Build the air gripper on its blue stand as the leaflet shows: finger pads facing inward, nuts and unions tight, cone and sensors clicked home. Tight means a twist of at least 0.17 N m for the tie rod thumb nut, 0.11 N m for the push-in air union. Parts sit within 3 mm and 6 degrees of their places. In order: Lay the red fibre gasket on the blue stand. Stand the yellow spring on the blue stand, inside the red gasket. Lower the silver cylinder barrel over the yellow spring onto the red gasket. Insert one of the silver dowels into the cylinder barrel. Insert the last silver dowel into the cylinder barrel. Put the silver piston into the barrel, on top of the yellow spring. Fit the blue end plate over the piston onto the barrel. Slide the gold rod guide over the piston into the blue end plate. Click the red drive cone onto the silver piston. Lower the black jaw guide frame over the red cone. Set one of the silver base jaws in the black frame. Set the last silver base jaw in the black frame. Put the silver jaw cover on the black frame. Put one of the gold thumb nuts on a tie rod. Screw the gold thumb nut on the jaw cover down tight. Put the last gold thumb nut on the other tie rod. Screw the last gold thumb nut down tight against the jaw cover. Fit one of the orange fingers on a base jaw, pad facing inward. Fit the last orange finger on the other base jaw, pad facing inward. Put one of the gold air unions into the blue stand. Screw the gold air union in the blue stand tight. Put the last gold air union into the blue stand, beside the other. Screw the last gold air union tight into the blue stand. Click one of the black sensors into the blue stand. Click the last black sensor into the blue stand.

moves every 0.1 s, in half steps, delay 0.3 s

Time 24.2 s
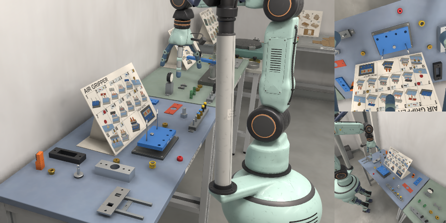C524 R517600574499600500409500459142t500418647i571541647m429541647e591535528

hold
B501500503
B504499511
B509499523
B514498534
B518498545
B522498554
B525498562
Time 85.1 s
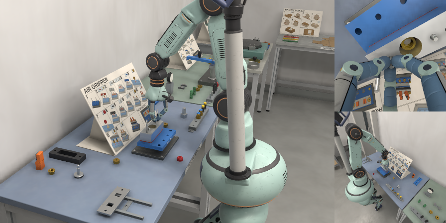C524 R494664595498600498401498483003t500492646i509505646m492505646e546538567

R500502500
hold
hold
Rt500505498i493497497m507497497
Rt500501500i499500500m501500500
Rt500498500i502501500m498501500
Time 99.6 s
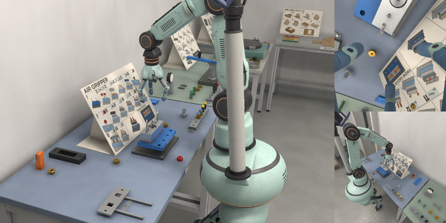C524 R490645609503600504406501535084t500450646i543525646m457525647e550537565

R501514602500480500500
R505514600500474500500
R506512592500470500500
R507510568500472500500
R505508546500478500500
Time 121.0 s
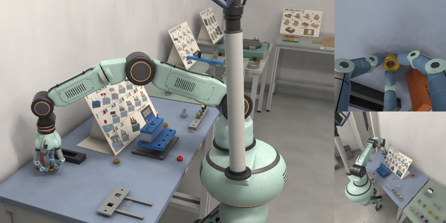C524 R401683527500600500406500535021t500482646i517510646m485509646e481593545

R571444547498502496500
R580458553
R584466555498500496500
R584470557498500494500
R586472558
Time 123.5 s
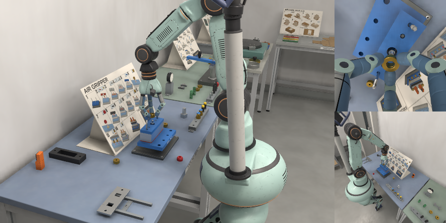C524 R491655587510599493407511534021t500481646i517509646m485509646e546538566

Ri495496497
hold
hold
R500504500502500500500
R500510500504500498500
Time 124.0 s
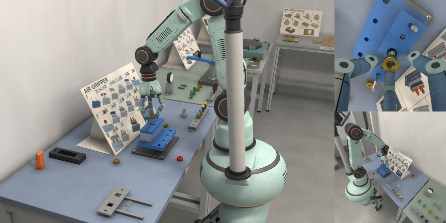C524 R491656587510599493407511534022t500481646i517511646m484508646e546538566

R500512500504500498500
R500512500
R500512500
R500510500
R500510500
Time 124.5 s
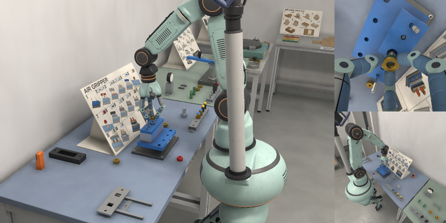C524 R491658587511599495407512534022t500481646i517510646m484509646e544538566

R502510500
R502510500
R502510500
R500508500
R500506500
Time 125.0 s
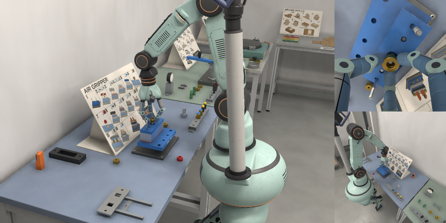C524 R491661587511599496407511534022t500481646i517510646m484509646e542539567

R498502500
R496502500
R498500500502500506500
R502500500505500510500
R506500500505500514500
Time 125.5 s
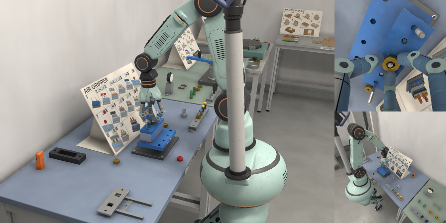C524 R491663587511599496407511534022t500481646i517510645m484509646e541539567

R506502498505500514500
hold
hold
R500500500502500496500
R500500498503500492500m507496497
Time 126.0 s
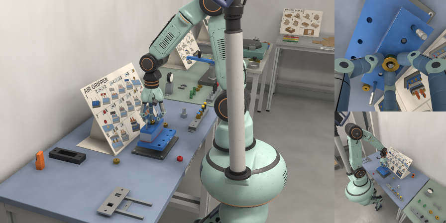C524 R491663587502600499406502535022t500481646i517510645m484509646e546538566

Rt500502499i498499499m502499499
Rt500499500i501501500m499500500
R500500500t500496500i503502500m497501500
Rt500495500i504502500m496502500
hold
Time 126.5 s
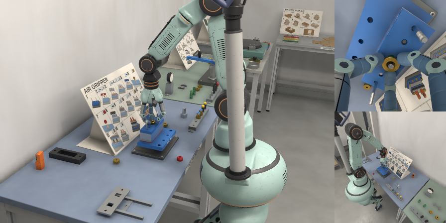C524 R491663586504600501406504535022t500481646i517510646m484509646e545538566

Rt500497500i501500500m496502500
Ri501500500
Ri501500501m498501500
R500490500m499501500
R500478500
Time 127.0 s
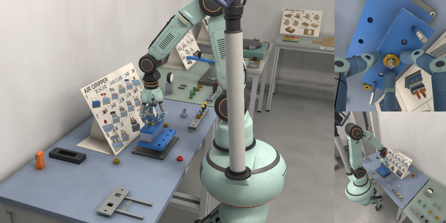C524 R491663586504600501406504535032t500476646i521512646m480511646e545538566

R500464500
R500456500
R500466500498500504500
R500482500499502508500
R500494502
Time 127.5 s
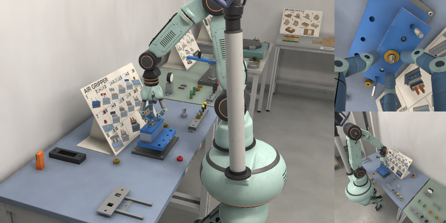C524 R491658586504600501406504535035t500475646i522512647m478512646e548537564

R500498502500500502500
R500500500
hold
R500498500
R500490500
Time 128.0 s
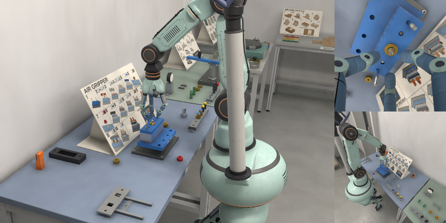C524 R491653587500600500406500535035t500475646i522512647m478512646e553536563

R500482500
R500478500
R500478500498500500500
R500486500
hold
hold
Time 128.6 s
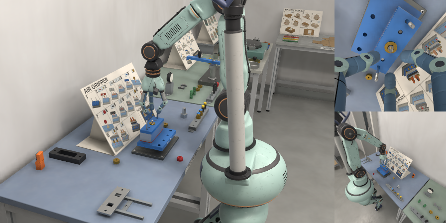C524 R491650586500600501406500535035t500475646i522512647m478512646e556536562

hold
B497498500
B490492500
B479484500
B469476500
B463472500
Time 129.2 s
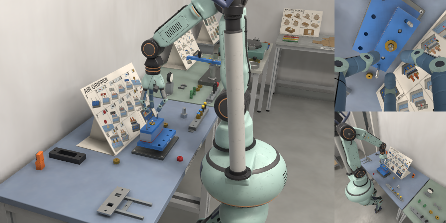C524 R491648586500600500406500535035t500475646i522512647m478512646e557536561

B461470500
B464472500
B470476500
B479484500
B490492500
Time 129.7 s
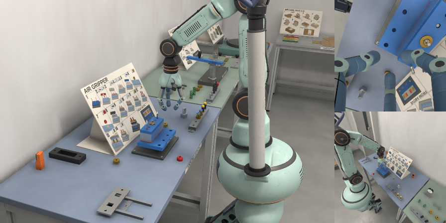C524 R511648593500600500406500535035t500475646i522512647m478512646e577536568

hold
hold
hold
hold
hold
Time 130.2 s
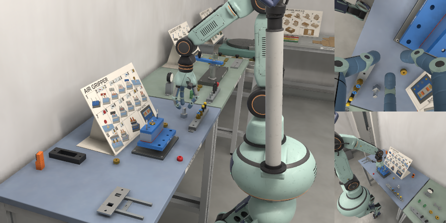C524 R523648597500600500406500535035t500475646i522512647m478512646e589536572

hold
hold
R499496492t500498500i502501500m498501500
R499494480
R497510460m499501500
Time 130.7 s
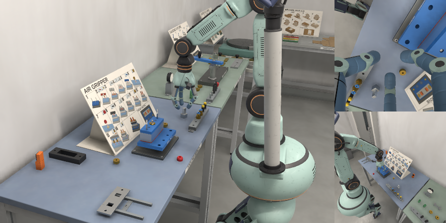C524 R523648596500600500406500535035t500475646i522512647m478512646e588536571

R496534440
R495554426
R495562420
R495568418
R497570420500500500500
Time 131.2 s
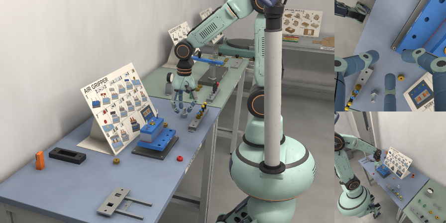C524 R522651588500600500406500535039t500473646i524513647m476514646e588536572

R497572422
R495572426
R496566442
R499558462
R501542480
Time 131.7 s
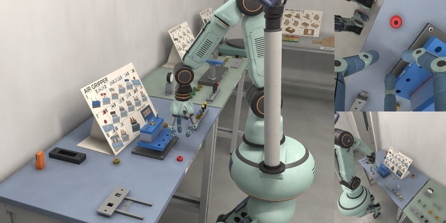C524 R521669567501600501406500535039t500473646i524513647m476514646e573539572

R499524492
R500510500
hold
R500500500
hold
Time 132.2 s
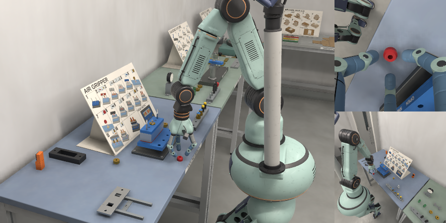C524 R520683557501600500406501535039t500473646i524513647m476514646e559544568

hold
hold
R500510500500498502500
R500522498
R500526498
R500524500
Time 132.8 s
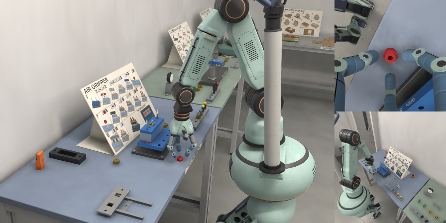C524 R520683557500600500406500535039t500473646i524513647m476514646e559544568

R500514500
hold
hold
Rt500504500i495498500m504498500
hold
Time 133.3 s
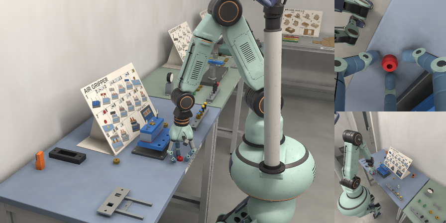C524 R520689557500600500406500534039t500473646i524513647m476514646e553547567

Rt500504500i495498500m504498500
Rt500504500i495497500m504498500
Rt500504500i495497500m504498500
Rt500504500i495497500m504497500
Rt500504500i495497500m504497500
Rt500500501i499499499m501500499
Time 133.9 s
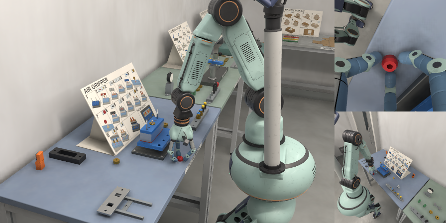C524 R520689557500600500406500534028t500478646i519511647m481511647e553547567

Rt500503498i494496496m506497497
Rt500508496i489494493m511494494
Rt500511495i486492493m514492493
hold
hold
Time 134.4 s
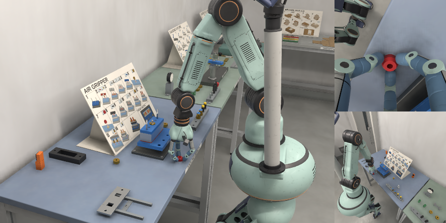C524 R520688557500600500406500534021t500481647i515508647m484510646e553547567

R500492502i487493493m512493494
R500482502
R496466504
R487452511t500506497i489496495m511494495
R472436526500500498500t500504498i492498496m508496496
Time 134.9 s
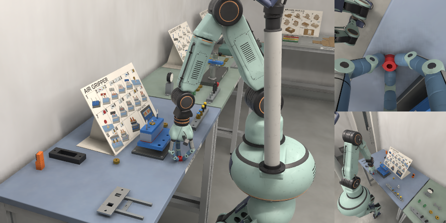C524 R520688557500600500406500534018t500482646i514508646m485509646e554546567

R458424539
R447424550502500496500t500506497i490497495m510495495
R442430556t500507497i489496495m511494494
R436432560502500496500t500508496i487495494m513493493
R436436560
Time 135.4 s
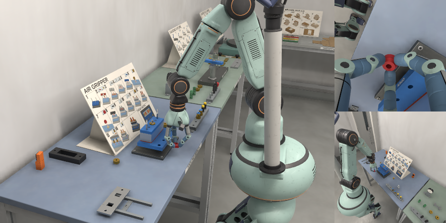C524 R514673562500600500406500534017t500483646i514507646m485509646e565541570

R438444560504500498500
R440456558504500498500
R451484547502502498500
R468512530502502498500
R485522515
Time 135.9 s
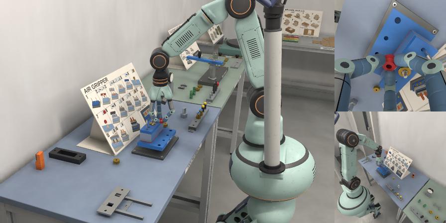C524 R498655578503600501406503534017t500484645i513507646m485508646e566541574

R496518504
R500512500
R500508500
hold
hold
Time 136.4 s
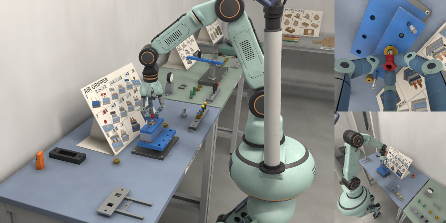C524 R491656586505600502406504535017t500484645i513507646m485508646e558544576

hold
R500502496506500496500
R498504494517500487500
R498506494521500485500t500507497i487496494
R498508496
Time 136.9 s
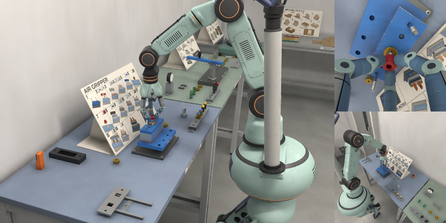C524 R491657586505600503406504535017t500484645i513507646m485508646e558545576

R500506498
R502506500
R502508500
R500508500
R500506500
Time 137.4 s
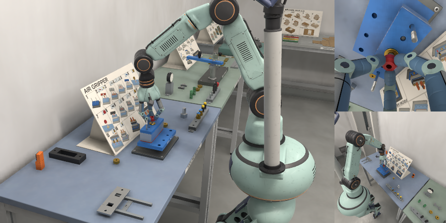C524 R491658585512598513407507536017t500484645i513508646m485508646e553547574

hold
Ri487496494m514494493
hold
hold
R500504500t500512494i481493489m519490488
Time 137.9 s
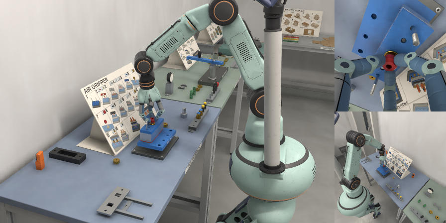C524 R491660585512598513407507536017t500484645i513508646m485508646e553547574

R500508500t500513493i480492488m521489487
R498510500i479492488
R498510500t500512494
R500510500
R500514500
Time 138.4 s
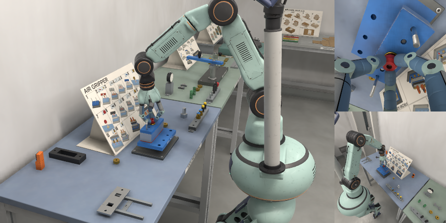C524 R491661585512598513407507536016t500485645i513507646m485509646e552547574

hold
hold
R500508500
R500504500
R500502500
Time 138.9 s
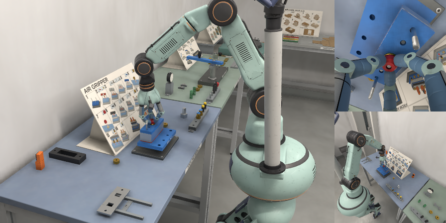C524 R490661585512598513407507536015t500485645i512507645m485508645e551548574

R500500500
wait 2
R500500500t500506497i489497495m511495494
Rt500500499i499500500m501500500
Rt500498500i502501500m498501500
Rt500496500i503502500m497502500
Rt500493501i508505500m495503500
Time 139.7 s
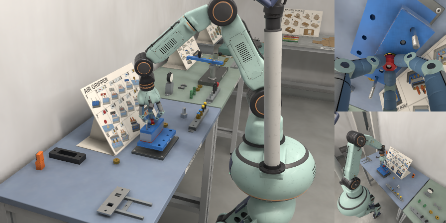C524 R491661585512598513407507536016t500484645i513508646m484509646e552548574

Rt500493501i508505500m494504500
Rt500495501m496502500
Ri503501501m498501501
R500494500
R500482500
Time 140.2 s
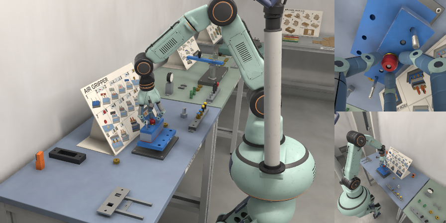C524 R490661585512598513407507536033t500476646i521512646m478512646e552548574

R500464500
R500448500
R500452502494500506500
R500470502487500513500
R502488502483500515500
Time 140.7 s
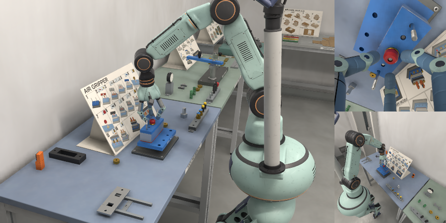C524 R490656585512598513407507536036t500475646i523513647m477513647e554547574

R502496502485500513500
R502498502489500511500
hold
hold
hold
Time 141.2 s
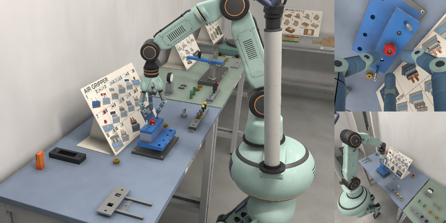C524 R491650585501600501406501535036t500475646i523513647m477513647e562543575

B504502500
B515507500
B529514500
B540519500
B547522500
B547522499
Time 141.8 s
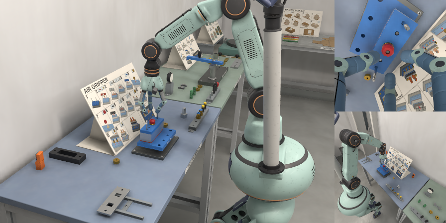C524 R489649585499600500406499535036t500475646i523513647m477513647e561542575

B542520499
B531515500
B516508500
hold
R508496501
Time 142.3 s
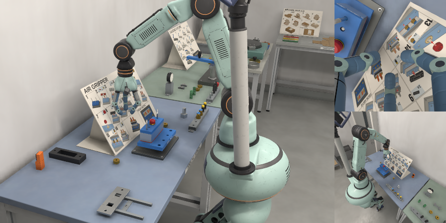C524 R462650583500600500406500535036t500475646i523513647m477513647e535542573

hold
hold
hold
hold
hold
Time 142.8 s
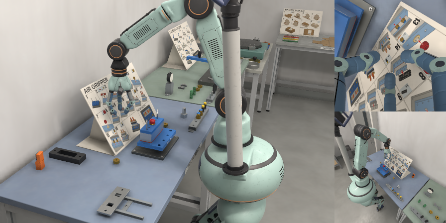C524 R458650582500600500406500535036t500475646i523513647m477513647e531542573

R493490490500506500500t500492501i506504500m494504500
R485482479500516500500t500480501i516510500m484510500
R467488456500534500500t500477501i520512500m481512500
R456500435500548500500t500484500
R456508435500546500500
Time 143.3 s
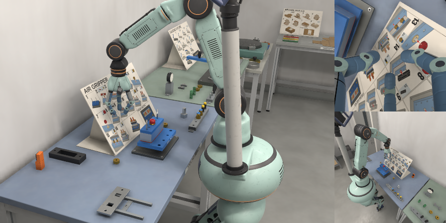C524 R457649582500600500407500537039t500473646i524513647m476513647e531542572

R462510446500538500500
R469510456500532500500
R471510460500532502500
R457518451500542502500
R440528442500556500500m499500500
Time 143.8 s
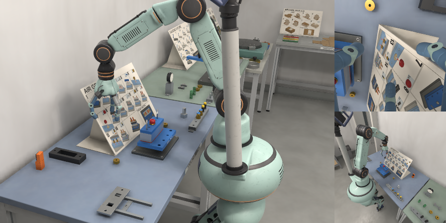C524 R447649567500600500426500568083t500450647i543525647m458525647e523545569

R430538449500562500500
R431542464500558502500
R447536484500542502500
R462528499498530502500
R462530509498528502500
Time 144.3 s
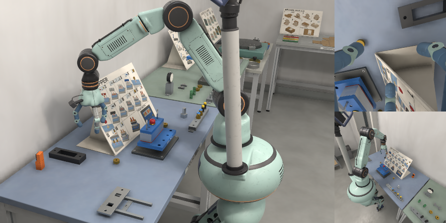C524 R434655554501600501463500593084t500450647i543525647m457525647e510553564

R455536513500532502500
R447544518500540502500
R445546520500544502500
R459536517500536500500
R475528512500526500500
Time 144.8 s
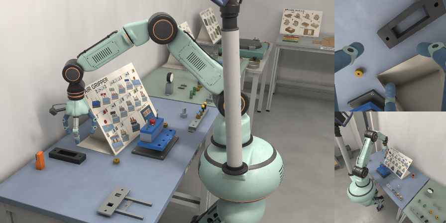C524 R421664553500600500496500600084t500450647i543525647m457525647e498564563

R479534511500522502500
R479546511502522502500
R486540507502516502500
R494526502
R500512500
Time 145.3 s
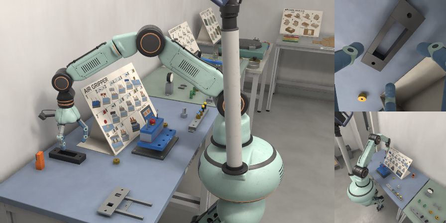C524 R411674557500600500527500596084t500450647i543525647m457525647e488575564

hold
R500500500
hold
R500502500
R500506500
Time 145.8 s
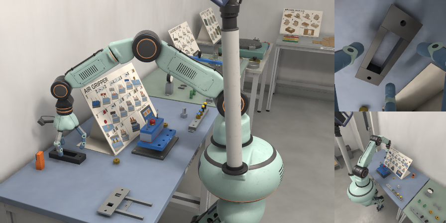C524 R409680558500600500534500594084t500450647i543525647m457525647e486579564

R502514500498500498500
R502522500
R500528500
R500524500
R500518500
hold
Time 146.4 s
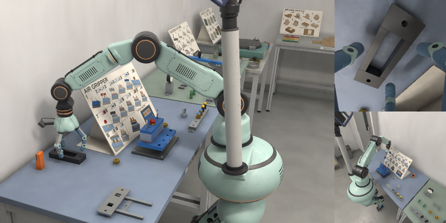C524 R409683558500600499534500594084t500450647i543525647m457525647e485581564

hold
R500500500t500505500i496498500m504498500
hold
Rt500505500i496497500m504497500
Rt500505500i496497500m504497500
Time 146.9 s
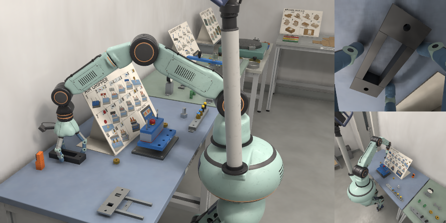C524 R409687558500600499534500594084t500450647i543525647m457525647e484583564

Rt500505500i496497500m504497500
Rt500500499i495498500m505498500
Ri495498500m505498500
Ri495497500m505497500
Ri495497499m505497499
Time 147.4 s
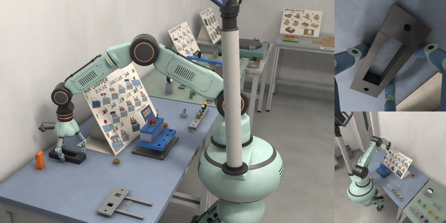C524 R409687558500600499534500594071t500457647i538521647m462521647e484583564

Ri495497499m500499499
Ri495497500m499500500
Ri496497500
Ri496496500
Rt500506500i494495498m507495499
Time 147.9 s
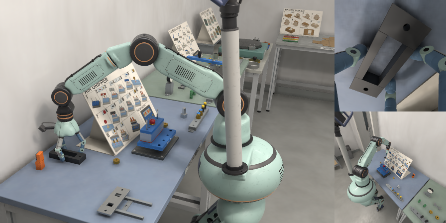C524 R409687558500600499534500594064t500455646i532519647m468519647e484583564

Rt500512498i488491495m515491495
Rt500518497i482488492m520488493
Rt500517496i485488493m514490494
Rt500521495i489487495m509489496
Rt500520495i494487496m504488497
Rt500519496i494486497
